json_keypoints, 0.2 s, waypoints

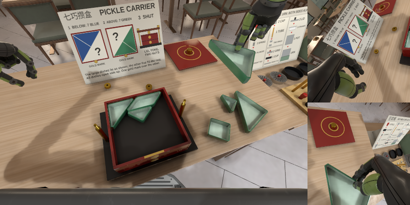R 496 -277 239, -30 17 -94, 80 -49 -35, 0, tips 15 40 125, 24 54 126, 6 54 125, -10 42 56, -22 42 51. L 371 368 223, 0 0 -100, -93 37 0, 19, tips 15 -30 124, 24 -64 125, 7 -64 126, -10 -40 66, -22 -39 60. Base. Head 0 55. Camera 94 1 498, 57 0 -82, 0 -100 0
{"right": {"points": [531.9, -297.7, 351.2, 487.7, -272.1, 242.2, 503.7, -281.8, 235.2], "thumb": [14.7, 40.1, 124.5], "index": [23.5, 53.9, 125.7], "middle": [6.4, 54.4, 125.2], "ring": [-10.4, 42.1, 56.1], "little": [-22.0, 42.0, 50.7]}, "left": {"points": [370.9, 368.2, 343.3, 352.7, 374.8, 223.3, 388.5, 360.5, 223.3], "thumb": [15.2, -30.0, 124.3], "index": [24.1, -63.6, 125.3], "middle": [6.6, -63.7, 125.6], "ring": [-9.9, -40.0, 65.8], "little": [-21.6, -38.8, 59.5]}, "base": [0.0, 0.0, 0.000], "head": [0.000, 0.961]}

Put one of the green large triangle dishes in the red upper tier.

{"right": {"points": [518.8, -265.7, 359.5, 468.8, -252.1, 250.8, 486.8, -257.4, 243.7], "thumb": [17.9, 62.7, 115.2], "index": [21.2, 42.5, 121.4], "middle": [5.6, 45.0, 120.7], "ring": [-10.1, 42.0, 56.3], "little": [-21.5, 41.5, 51.0]}, "left": {"points": [370.8, 368.2, 343.6, 352.6, 374.8, 223.6, 388.4, 360.4, 223.6], "thumb": [14.8, -29.9, 124.3], "index": [24.1, -63.9, 125.3], "middle": [6.6, -64.2, 125.7], "ring": [-10.0, -40.1, 65.7], "little": [-21.0, -38.9, 59.2]}}
